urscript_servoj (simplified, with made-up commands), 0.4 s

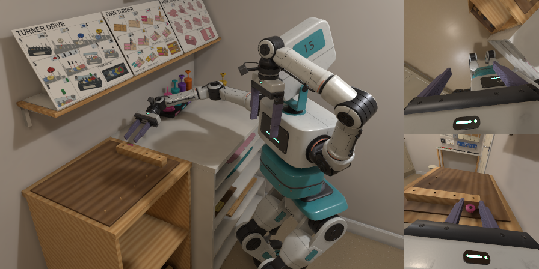R joints 86 69 -100 58 -10 50 -90, 647 -445 62, 71 61 -35, 65 -76 0, 46. L joints 162 29 -107 91 -28 110 -116, 275 133 352, 0 0 -100, 0 -100 0, 128. Torso joints 245. Base. Camera 818 1035 876, -30 -83 -48, -94 34 0
right: servoj([1.4935, 1.2014, -1.7419, 1.0063, -0.1754, 0.8797, -1.5649])
right: rq_move(164)
left: servoj([2.8222, 0.5140, -1.8683, 1.5927, -0.4821, 1.9124, -2.0327])
left: rq_move(0)
set_torso([0.245])
set_base([0.000, 0.000, 0.0000])

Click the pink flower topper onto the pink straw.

right: servoj([1.4659, 1.1838, -1.7327, 0.9955, -0.1606, 0.8666, -1.5856])
set_base([0.000, 0.000, 0.0002])
